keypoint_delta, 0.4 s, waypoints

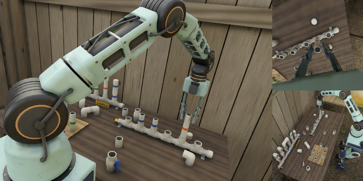R 294 386 709, 1 100 -2, 84 -2 -54, 41. Base. Camera 564, 5 37 93, 99 -12 0

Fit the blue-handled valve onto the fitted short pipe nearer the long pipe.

R494460497499501500500501501 B500500500
